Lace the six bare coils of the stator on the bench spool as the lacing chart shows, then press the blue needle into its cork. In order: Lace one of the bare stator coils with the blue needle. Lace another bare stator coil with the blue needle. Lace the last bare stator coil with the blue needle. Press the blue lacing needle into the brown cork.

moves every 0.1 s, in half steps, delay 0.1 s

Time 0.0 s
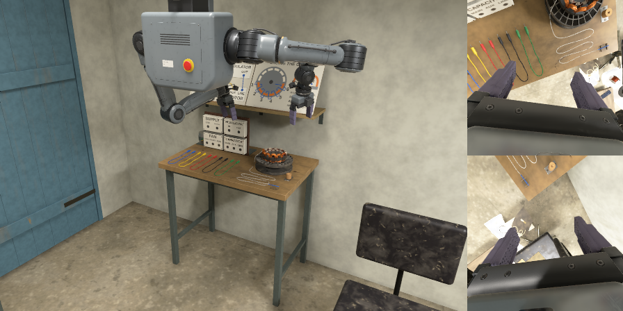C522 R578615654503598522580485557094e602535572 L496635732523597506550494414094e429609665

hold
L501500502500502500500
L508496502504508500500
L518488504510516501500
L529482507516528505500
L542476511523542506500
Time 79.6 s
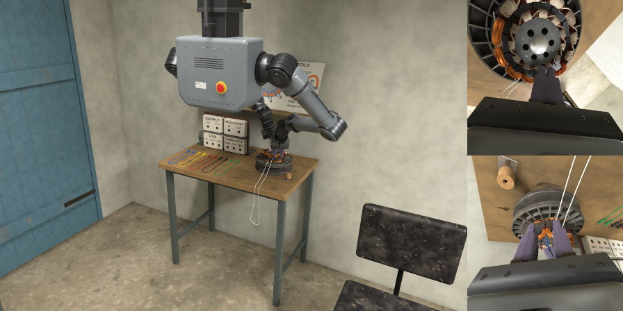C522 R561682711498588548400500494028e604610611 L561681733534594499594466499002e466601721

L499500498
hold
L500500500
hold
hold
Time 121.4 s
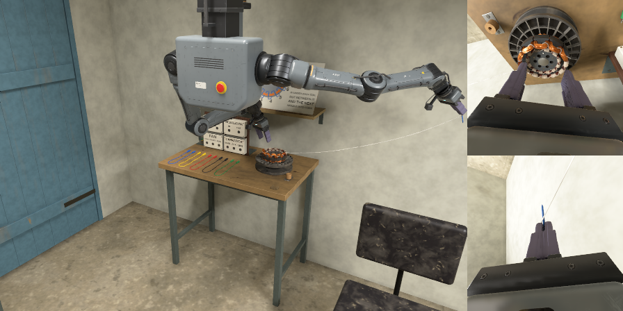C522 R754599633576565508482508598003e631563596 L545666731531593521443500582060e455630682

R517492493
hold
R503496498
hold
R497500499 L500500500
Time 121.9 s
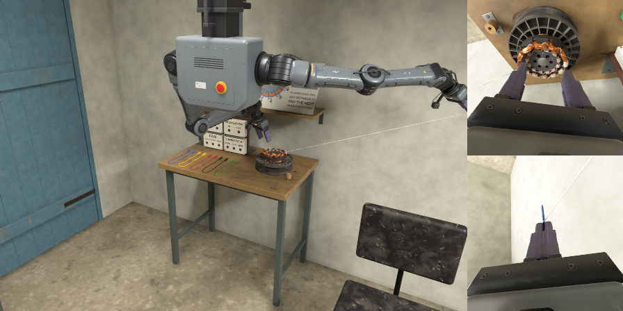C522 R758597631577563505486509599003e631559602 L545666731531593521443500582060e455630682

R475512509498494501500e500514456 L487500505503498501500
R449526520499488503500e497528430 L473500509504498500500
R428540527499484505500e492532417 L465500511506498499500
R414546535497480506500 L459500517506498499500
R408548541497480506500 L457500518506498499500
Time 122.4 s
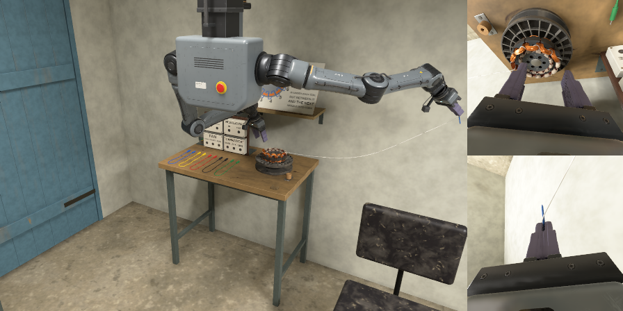C522 R744604637575565512475511596003e629565584 L538666734531592526441497581060e448631683

R406548540497480506500 L456498516506498499500
R405550539496478509500 L454500517506500499500
R405552539496478509500 L454500517506500499500
R405550539497480506500 L455500519507498500500
R405550539497480506500 L456500516507498500500
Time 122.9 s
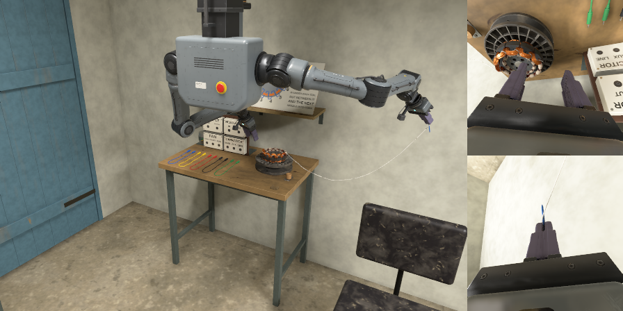C522 R721616647569569523458512590003e627565572 L526666738532590531441493580060e438631683

R406550538498478508500 L456498516506498499500
R406550538498478508500 L454500517506498499500
R406548538497480506500 L455500519506498499500
R406548538497480506500 L456500516506498499500
R408548537497480506500 L464498514504498500500
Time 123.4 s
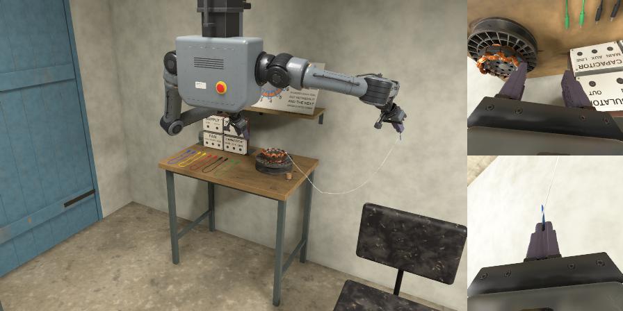C522 R695629657559574533441511580003e625562566 L514666743532587537439489578060e423629684

R409548534497480506500 L481500506
R410546536497480506500 L497500502
R408546537497480506500
R408548537497480506500e500522512
R408546537497480506500 Le491494508
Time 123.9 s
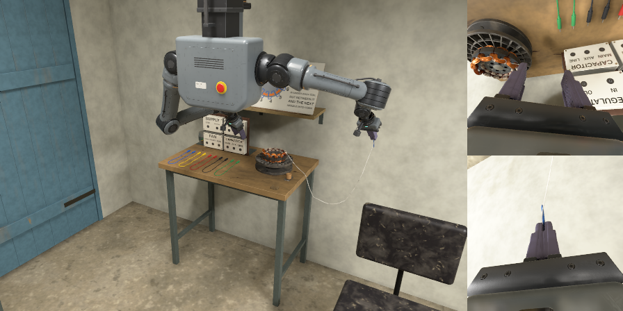C522 R669642667547578541426510567003e624566566 L510666745531587538439488578060e418628685

R408544537497480506500
R409548534497480506500
R409548534497480506500
R409546534497480506500
R407546535497480506500
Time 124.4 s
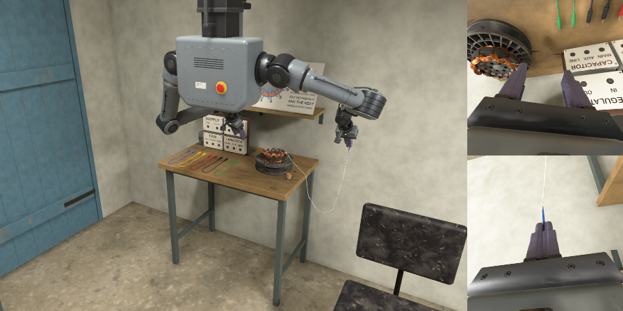C522 R641657678533582546413507549003e623578572 L510666744531587538439488578060e418628685

R407546535499480505500
R409546534498480504500
R409546534496480505500
R408546537497480506500 L500500500502500499500
R407546535497480506500
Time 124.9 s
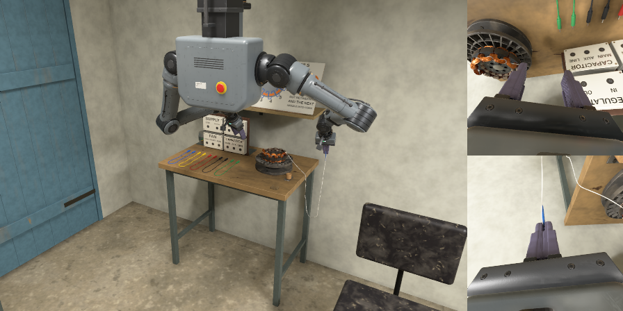C522 R618668687521585549406504533003e619590578 L510666744531587539439488578060e418628685

R409546534497482506500e479542540 L498500501500500500500
R417544532499484505500
R426538531498488504500
R434536526498494501500
R443532526500498500500
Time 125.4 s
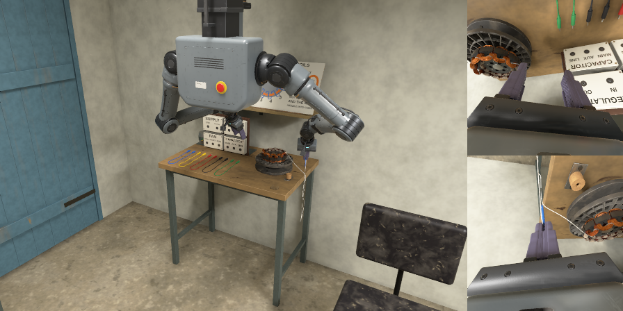C522 R595680697510587549402500519003e613602589 L510666745531587539438487578060e417627685

R449532524
R449532524
R448530525
R455526521
R469518515
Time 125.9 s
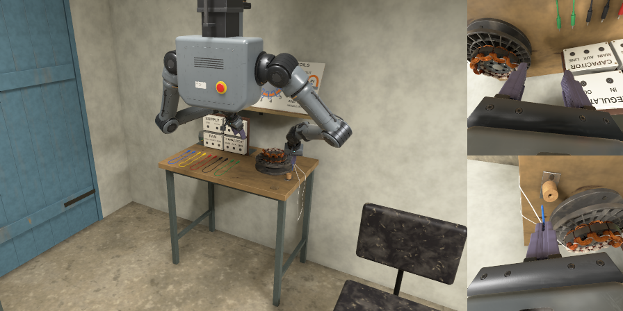C522 R580689704509587549402500519003e605612597 L510666745531587539438487578060e417627685

R486510508
hold
hold
R499500498
hold
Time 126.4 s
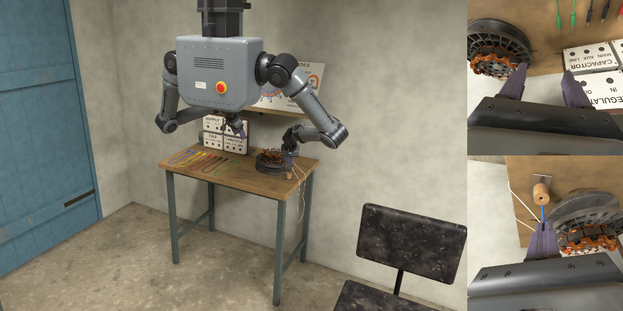C522 R577691705510587549402500519003e602614599 L510666745531587539438487578060e417627685

R500502500
R500510500
R499516498
R499520498e500500504
R500520500
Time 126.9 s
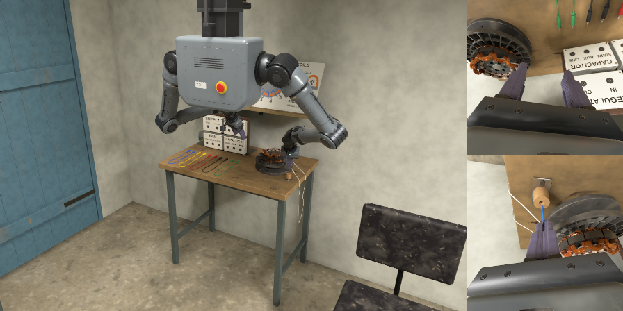C522 R577694705509587549402500519003e602614599 L510666745531587539438487578060e417627685

R501518502
R500518500
R500518500
R502516499
R500510500
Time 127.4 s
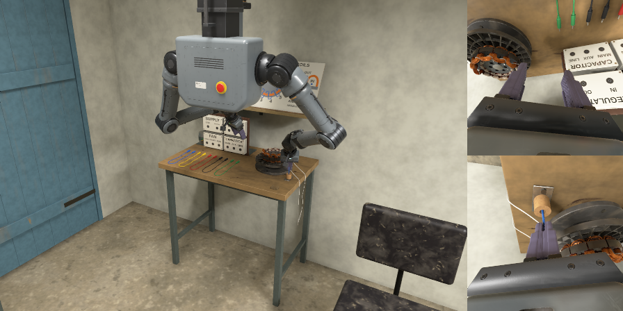C522 R577699705510587549402500519003e601615601 L510666745531587539438487578060e417627685

hold
hold
R498500501
hold
hold
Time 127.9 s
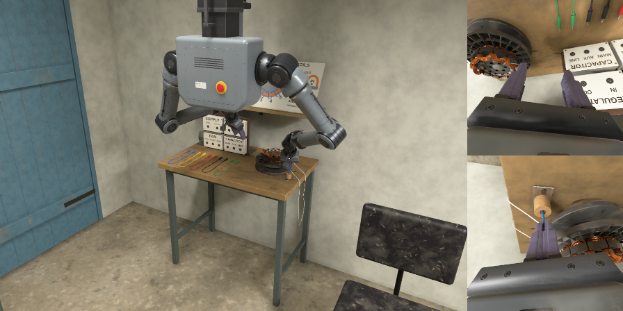C522 R577699705510587549402500519003e601615601 L510666745531587539438487578060e417627685

hold
R498500501500500500519
hold
hold
hold
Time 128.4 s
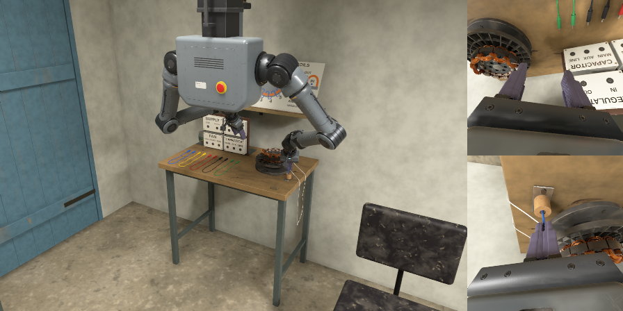C522 R577699705510587549402500519003e601615601 L510666745531587539438487578060e417627685

R500500500
hold
hold
R499492498
R499478494500500500538
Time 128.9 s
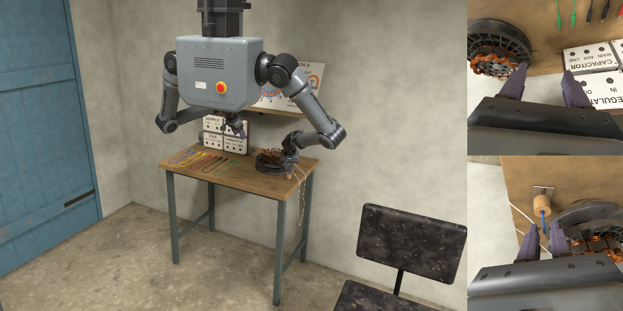C522 R577698705510587549402500519022e601615601 L510666745531587539438487578060e417627685

R499464489
R500456484
R496446477
R494436469
R494432465e523478471
